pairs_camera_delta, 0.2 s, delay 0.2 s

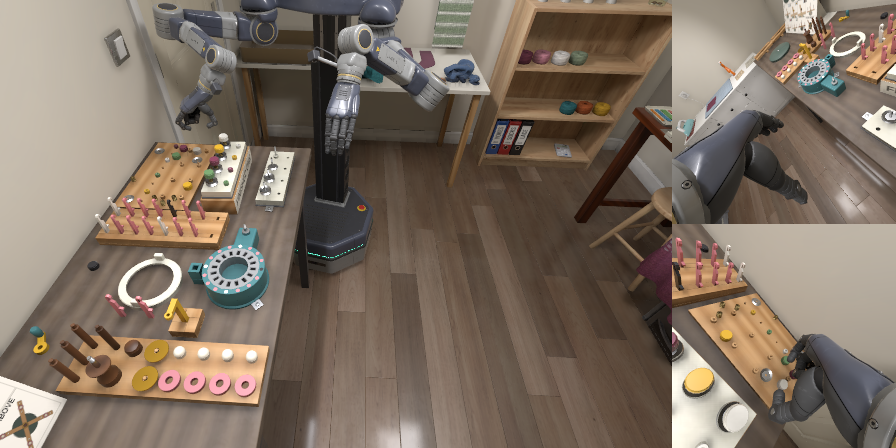R -443 -307 1173, -1 69 72, -96 19 -19, 29, tips 16 16 107, 16 78 107, 6 43 74, -10 40 66, -21 39 59. L 1 -231 959, -1 69 72, 27 -69 67, 96, tips 15 12 123, 21 -106 124, 4 -106 125, -13 -107 122, -28 -104 102. Base. Camera 1629, 1 -69 -72

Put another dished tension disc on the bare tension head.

R: position x=-45 y=+47 z=+61 rotation rx=-0.2 ry=+9.3 rz=+9.9 grip=+1 thumb thumb_x=+0 thumb_y=+0 thumb_z=+0 index index_x=+0 index_y=+0 index_z=+0 middle middle_x=+0 middle_y=+0 middle_z=-1 ring ring_x=+0 ring_y=+0 ring_z=-1 little little_x=-1 little_y=+0 little_z=-1 | L: position x=+0 y=+0 z=+0 | base forward=+0 left=+0 turn_left=+0.0
